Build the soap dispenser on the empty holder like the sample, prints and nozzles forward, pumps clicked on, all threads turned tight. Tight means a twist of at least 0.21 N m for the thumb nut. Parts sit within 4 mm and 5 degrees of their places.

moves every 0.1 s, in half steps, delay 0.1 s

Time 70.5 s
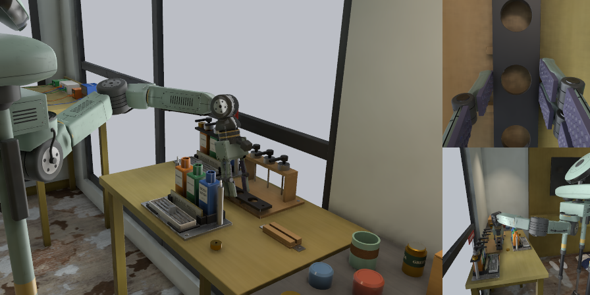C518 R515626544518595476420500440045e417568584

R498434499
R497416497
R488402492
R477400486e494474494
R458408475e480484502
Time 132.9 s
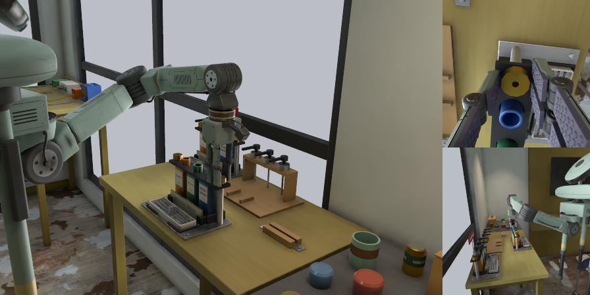C518 R502600504500600501434501425031e438555566

R500500500498384499500e499500502
R500500500500386500500e497498501
R500500500500384500500e502502501
R500500500500384500500e500500500
R500500500500384500500e504510501
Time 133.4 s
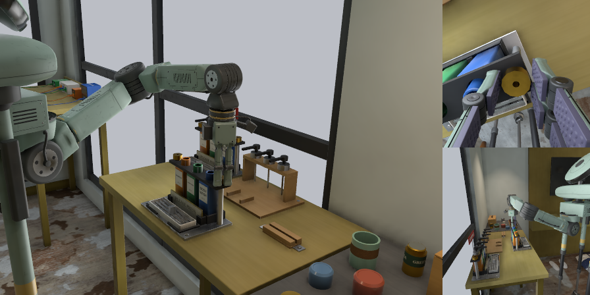C518 R502600504500600500532500405031e438553566

R500500500500382500500e500500500
R500500500500384500500e500498500
R500498500500384500500e496494501
R500500500500384500500
R500500500500398500492e498496499
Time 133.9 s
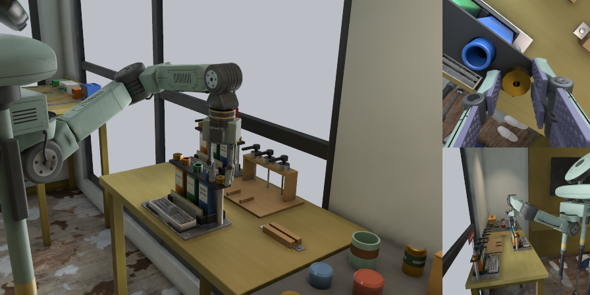C518 R502600504500600500600500491031e437552565

R498500499500476500500e511526506
R500502500500562500500
R500502500500606500500
R500502500500618500500
R500502500500618500496
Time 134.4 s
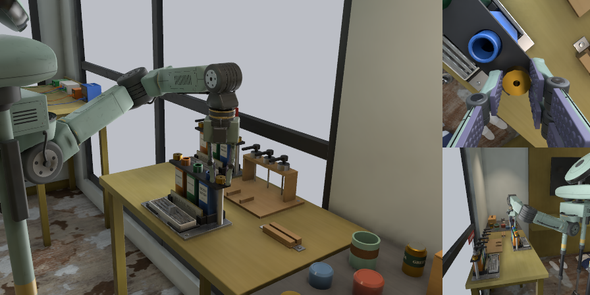C518 R502600504500600500596500471026e440559567

R500502500500618500500e508516501
R500502500500618500500
R501502498500616500500e503502499
R501502498500616500500e501496498
R501502498500614500500
